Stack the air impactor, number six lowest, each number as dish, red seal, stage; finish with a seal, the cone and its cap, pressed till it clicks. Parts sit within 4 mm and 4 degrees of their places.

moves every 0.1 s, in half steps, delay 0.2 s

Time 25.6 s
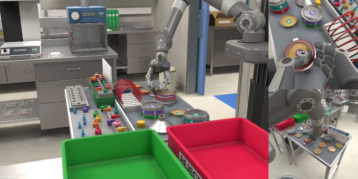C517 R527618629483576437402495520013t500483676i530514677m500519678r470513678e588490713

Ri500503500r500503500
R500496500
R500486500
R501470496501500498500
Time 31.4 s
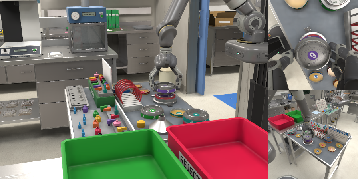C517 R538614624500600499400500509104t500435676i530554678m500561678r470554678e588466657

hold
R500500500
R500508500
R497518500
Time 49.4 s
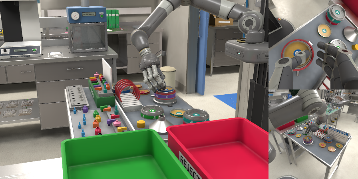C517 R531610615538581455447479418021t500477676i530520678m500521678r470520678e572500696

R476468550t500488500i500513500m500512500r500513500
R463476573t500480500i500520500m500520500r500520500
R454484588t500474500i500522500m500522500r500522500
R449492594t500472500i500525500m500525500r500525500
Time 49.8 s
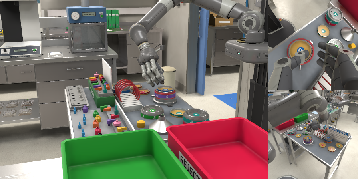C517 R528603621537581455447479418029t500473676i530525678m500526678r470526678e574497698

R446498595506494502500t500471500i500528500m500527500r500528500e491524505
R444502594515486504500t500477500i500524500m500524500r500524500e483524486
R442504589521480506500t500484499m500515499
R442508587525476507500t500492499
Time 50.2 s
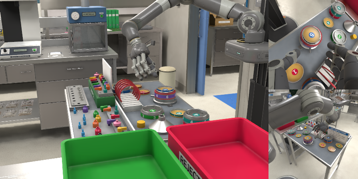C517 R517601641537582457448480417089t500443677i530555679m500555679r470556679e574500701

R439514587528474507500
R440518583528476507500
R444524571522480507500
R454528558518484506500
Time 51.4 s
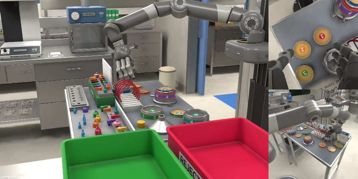C517 R493610675537593493475503403119t500428676i530570678m500570678r470570678e562517684

R503518500
R501522498
R500516500
R500510503
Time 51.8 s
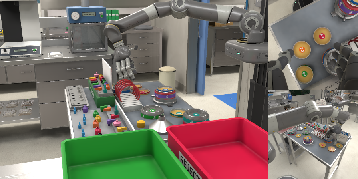C517 R493612675537593493475503403119t500428676i530570678m500570678r470570678e562518685

R504506508
R510502516
R517500526
R520500533
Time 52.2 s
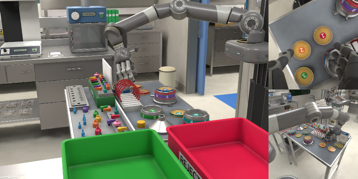C517 R493614676537593493475503403119t500428676i530570678m500570678r470571678e562520685

R520500533r500497500
R517500526e512490527
R512500520r500496500
hold
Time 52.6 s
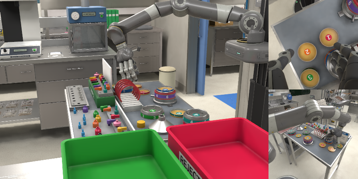C517 R497614682536593493475503403119t500428676i530570678m500570678r470573678e564515691

hold
Rr500497501
R500500500r500498501
R502498501
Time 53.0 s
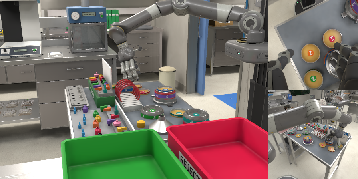C517 R499614685536593493475503403119t500428676i530570678m500570678r470570678e566515693

R502490501
R498478499
R495466491501498506500r500500501
R489460481501496511500r500501500
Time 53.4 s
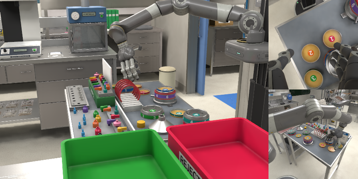C517 R499613685536593493475503403120t500428676i530570678m500570678r470569678e566514693

R478464463502492517500
R465480444503488525500r500501499
R459502432504486531500
R459518432502486532500
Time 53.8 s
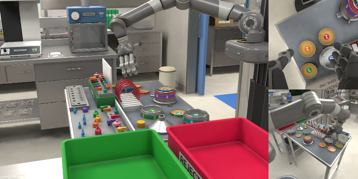C517 R495606679527596496479502402120t500427676i530570678m500570678r470570679e568506693

R465528442502488530500
R473532453501490524500e502498501
R482530471500494516500e499506504
R490524487501496508500
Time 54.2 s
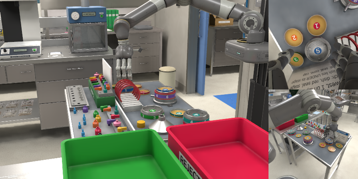C517 R486610665506600500488501401120t500427676i530570678m500570678r470570678e569501690

R497514495
R501504498499500502500
hold
hold
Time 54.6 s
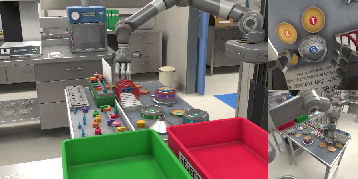C517 R484614662500600500491500400120t500427676i530570678m500570678r470570678e568502690

R497512500
R497522498
R498528499
R500528500t500505500i500497500m500495500r500495500
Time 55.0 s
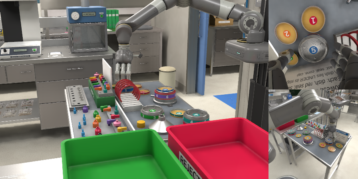C517 R484616662500600500491500400120t500427676i530570678m500570678r470570678e569503690

R502528501t500512500i500489500m500488500r500488500
R500522500i500489500m500488500r500487500
R500514500t500509500i500489500m500495500r500494500
R500508500t500494500i500496500m500501500r500495500
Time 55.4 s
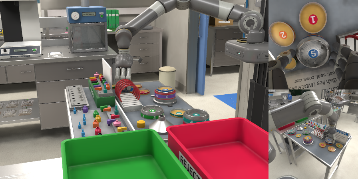C517 R484622662500600500491500400106t500434676i530563678m500564678r470562678e567506690

Rt500496501i500501500m500498501r500499501
R500504500t500506501i500497500m500493501r500495500
Rt500519501i500492500m500488501r500490500
Rt500526499i500488499m500485500r500487499
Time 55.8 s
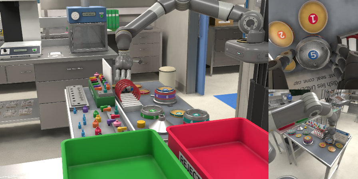C517 R484623662500600500491500400109t500432676i530558678m500563678r470557678e567508690

Rt500523499i500490500m500485500
Rt500525498i500487499m500480499r500485499
Rt500523498m500481499
Rt500521499i500488499m500482499r500486499
R500494500t500519500i500491500m500485500r500489500
R500484500t500517500i500493500m500487500r500491500
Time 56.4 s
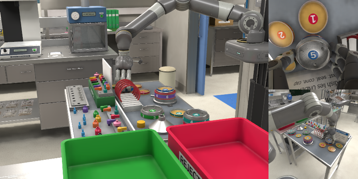C517 R484623662500600500491500400102t500436676i530554678m500561678r470554678e567508690

R501464498t500515500i500494500r500492500
R503442500t500514500m500488500
R513424500i500494500e522452507
R528416499t500513501i500495500m500489500r500493500e533440513
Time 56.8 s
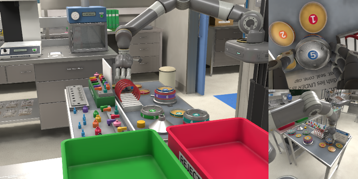C517 R484620662500600500491500400102t500436676i530554678m500561678r470554678e567505690

R548422494e540430514
R568438485501502498500e547428511
R582460473501510498500
R590478464498520499500t500513500
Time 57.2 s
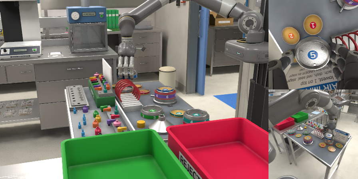C517 R490603662499600500491500400103t500435676i530554678m500561678r470554678e574492692

R591492452498526499500
R589502445500528497500
R584510439500528497500
R577514431498528499500
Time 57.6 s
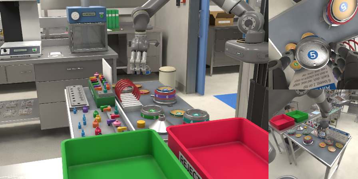C517 R509598654499600500478500402103t500435676i530554678m500561678r470554678e585478693

R573516427500522500500e508478468
R566518422
R557520425498504499500
R544522435
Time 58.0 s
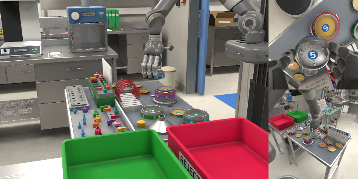C517 R526601640499600500459500409103t500435676i530554678m500561678r470554678e589470686

R530522452
R517520472
R506512489
R502504497
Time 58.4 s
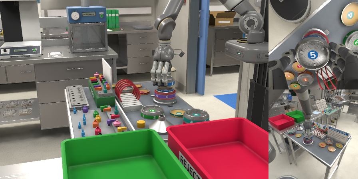C517 R537606626500600500457500410103t500435676i530554678m500561678r470554678e587470678

hold
hold
hold
R498508499
R498518499
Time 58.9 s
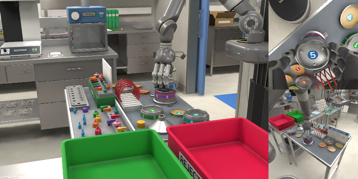C517 R538608624500600500457500410103t500435676i530554678m500561678r470554678e586470677

R497524500
R499522502t500509501i500497500m500492500r500495500
R500516500t500503500i500499500m500497500r500498500
R501512498t500499500i500501500m500501500r500501500
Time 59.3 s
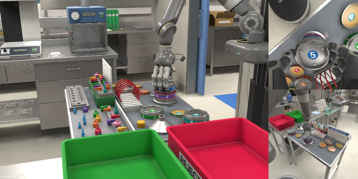C517 R537611624500600500457500410103t500435676i530554678m500561678r470554678e584472677

Rt500498500i500502500m500502500r500502500
Rt500497500i500504500m500504500r500504500
Rt500496500i500505500m500505500r500505500
Rt500492500i500514500m500510500r500514500
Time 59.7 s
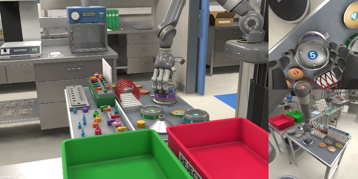C517 R537614624500600500457500410106t500433676i530555678m500562678r470555678e582474676

Rt500495500m500506500
Rt500498500m500502500
hold
Rt500501500
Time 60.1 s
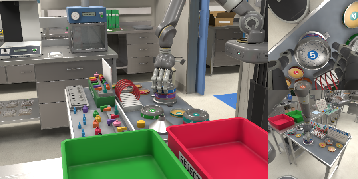C517 R537614624500600500457500410121t500427676i530567678m500571678r470567679e582474676

R502498501
R502488501
R500476500
R501460496e518482506
R504448488e522478505
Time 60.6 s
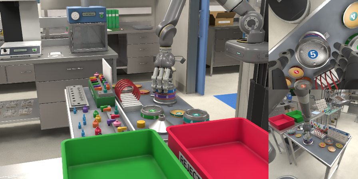C517 R537612624500600500457499410119t500428676i530570678m500570678r470569678e583473676

R514454466500502500500
R524468440500504500500
R530488417500504500500
R531506402498506499500t500504500i500496500m500496500r500497500
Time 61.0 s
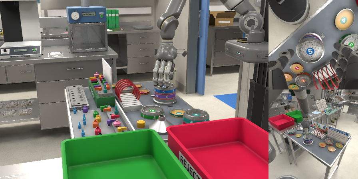C517 R540603619499600499456499410119t500428676i530570678m500570678r470569678e588468676

R528522397498506499500t500512500i500488500m500488500r500489500
R524534399499506502500t500506501i500497500m500497500r500498500e467532436
R520548404499506502500t500501500i500498500m500498500r500499500
R515558413497504500500t500504500i500496500m500496500r500496500
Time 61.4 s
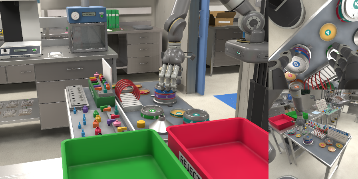C517 R546605598500600499452499412106t500434676i530563678m500563678r470563678e585469664

R509564433t500501500i500495500m500495500r500496500
R507562455t500503500m500495500r500496500
R503548477499500502500t500503500i500498500m500498500r500497500
R501530493
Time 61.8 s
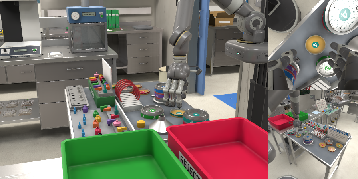C517 R549618581500600499450499413100t500436676i530560678m500560678r470561678e577479649

R500514500t500505500i500497500m500496500r500497500
Rt500513500i500492500m500492500r500493500
Rt500501500i500499500m500499500r500499500
Ri500502500m500503500r500502500
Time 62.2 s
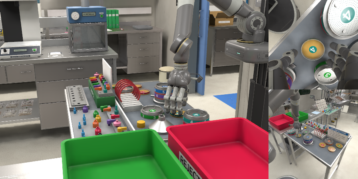C517 R550624578499600498450498413093t500440676i530557678m500557678r470558678e574484645

hold
R500508500
R502516501
R502520501
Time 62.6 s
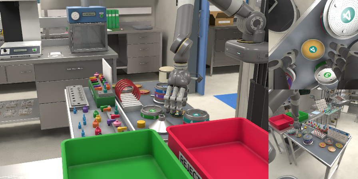C517 R550624579499600498450498413093t500441676i530557678m500557678r470558678e574484645

R500518500t500504500i500496500m500496500r500496500
R500512500t500512500i500488500m500488500r500489500
R500508500i500488500m500488500r500488500
Rt500510500i500490500m500490500r500489500
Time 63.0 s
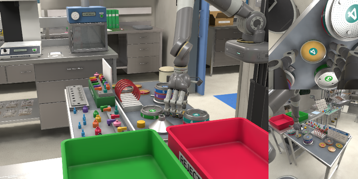C517 R550628579499600498450498413090t500442676i530556678m500556678r470556678e573486643

Rt500498500m500501500r500495500
Rt500501500i500500499m500499500r500501500
Rt500505499i500499500m500496500r500500499
Rt500510499i500498500m500494500r500498500
Rt500510499i500497500r500497500
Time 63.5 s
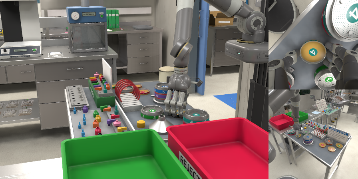C517 R550629579499600498450498413079t500448676i530544678m500551678r470545678e573487643

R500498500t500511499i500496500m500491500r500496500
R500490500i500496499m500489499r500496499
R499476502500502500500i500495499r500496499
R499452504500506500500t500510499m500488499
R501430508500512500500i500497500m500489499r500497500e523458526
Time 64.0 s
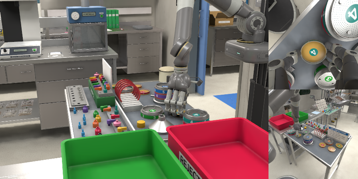C517 R550627579499600498450498414078t500450676i530542678m500551678r470543678e573486643

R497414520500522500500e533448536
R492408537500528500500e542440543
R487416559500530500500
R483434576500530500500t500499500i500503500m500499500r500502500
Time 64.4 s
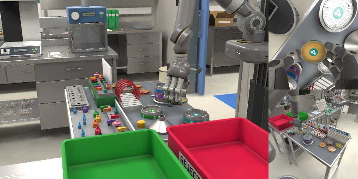C517 R549611582498600498439497420073t500452676i530541678m500548678r470542678e579477649

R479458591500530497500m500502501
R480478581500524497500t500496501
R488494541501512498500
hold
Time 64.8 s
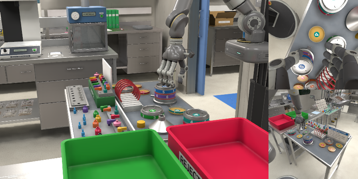C517 R545598599498600498423497436064t500456675i530542678m500543678r470542678e589466661

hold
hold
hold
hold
